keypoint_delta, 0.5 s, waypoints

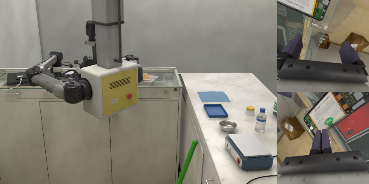R -467 826 2362, -57 82 0, 46 31 83, 2. L -586 805 2310, 0 100 0, 17 0 -99, 94. Base. Camera 866, 0 36 93, 100 1 0

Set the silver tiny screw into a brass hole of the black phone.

R521536483437422480419418495 L500500500 B500500500
